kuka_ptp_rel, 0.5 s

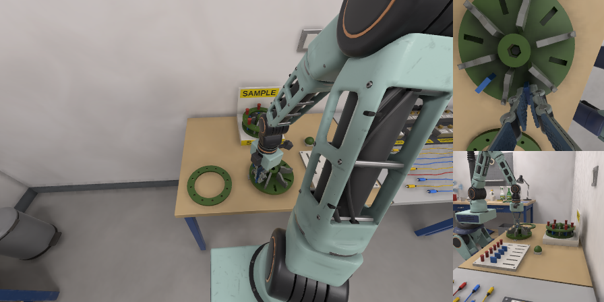R joints 20 19 17 135 -12 27 69, 364 -26 858, 0 0 -100, -88 -48 0, 7. Torso joints 330. Base. Camera -3 130 1462, 65 -4 -76, -6 -100 0

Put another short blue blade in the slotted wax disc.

PTP_REL {A1 0.00, A2 -0.07, A3 -0.01, A4 0.08, A5 0.01, A6 -0.05, A7 0.00}
GRIP(19.3)
